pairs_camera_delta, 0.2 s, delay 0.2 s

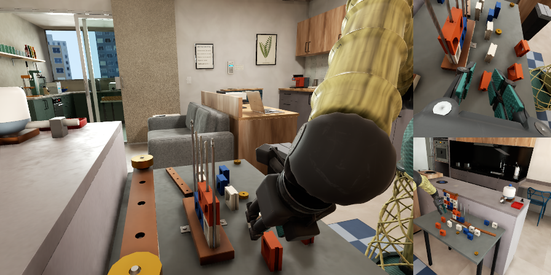R 107 149 410, -7 56 82, 99 -5 13, 38. Base. Camera 350, -3 -97 -24

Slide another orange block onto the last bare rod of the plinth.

position x=+17 y=+11 z=+8 rotation rx=-0.2 ry=+0.6 rz=-0.3 | base forward=+0 left=+0 turn_left=+0.0
